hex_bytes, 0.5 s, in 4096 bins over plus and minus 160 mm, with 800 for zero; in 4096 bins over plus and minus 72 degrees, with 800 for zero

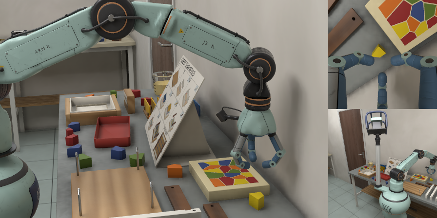R 207 483 1234, -2 100 5, 85 -1 52, 35, tips 0 -25 133, 22 13 133, -22 13 132. Base. Camera 586, -1 26 97, 100 3 0

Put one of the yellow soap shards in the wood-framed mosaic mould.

74B814A55800800800BF7800800800800800800800800800800800800
